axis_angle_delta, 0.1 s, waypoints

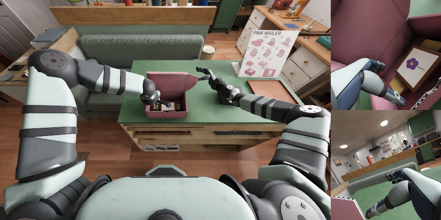R 657 -186 1003, 33 92 -22, 94 -30 17, 81, tips 13 -11 103, 17 88 104, 3 89 106, -11 90 102. L 513 46 913, 2 1 -100, -100 8 -2, 81, tips 13 8 104, 18 -89 104, 3 -90 105, -11 -90 102. Base. Head 0 57. Camera 123 -2 1440, 54 0 -84, 0 -100 0

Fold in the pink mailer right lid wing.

right position: 0.2 0.0 -0.2; rotation: -0.81 0.04 0.58 0.6; thumb: -0.1 0.1 0.0; index: 0.0 0.0 0.0; middle: 0.0 0.0 0.0; ring: 0.0 -0.1 0.1
left position: 0.3 -0.1 -4.4; rotation: -0.22 0.78 0.58 0.6; thumb: 0.0 0.2 0.0; index: -0.1 -0.1 0.0; middle: 0.0 0.0 0.0
base: -0.1 0.0 0.0
head: 0.1 -0.9
